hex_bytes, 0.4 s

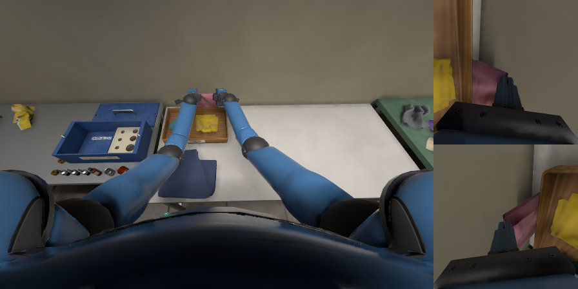R -6 644 737, -31 52 79, 1 84 -54, 2. L -138 647 739, -2 54 84, 0 -84 54, 3. Base. Head 0 60. Camera 826, 0 87 50, 100 0 0

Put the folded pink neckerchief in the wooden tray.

7C890376377880182CFD38016FE7598A97FF805FFF800800800800800
